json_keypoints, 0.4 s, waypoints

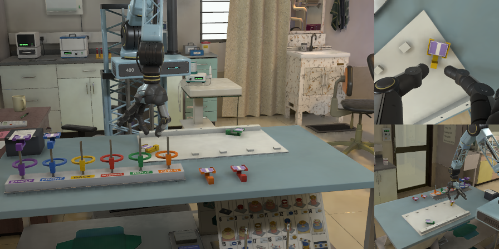R 623 -50 89, -1 -2 -100, -72 -70 3, 27, tips 0 -26 176, 30 125 157, 0 24 178, -30 124 157. Base. Camera 2092 -330 524, -93 26 -27, 27 96 -1
{"arm": {"points": [624.8, -46.8, 209.4, 640.2, -33.3, 88.9, 606.5, -66.2, 90.1], "thumb": [0.0, -26.4, 175.8], "index": [30.3, 124.8, 156.7], "middle": [0.0, 24.1, 178.0], "ring": [-30.3, 124.4, 157.3]}, "base": [0.0, 0.0, 0.000]}

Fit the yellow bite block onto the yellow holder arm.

{"arm": {"points": [616.4, -31.6, 185.4, 633.6, -20.7, 64.8, 594.7, -47.3, 66.1], "thumb": [0.0, -25.6, 175.4], "index": [30.3, 124.5, 157.1], "middle": [0.0, 24.4, 178.1], "ring": [-30.3, 124.3, 157.4]}}
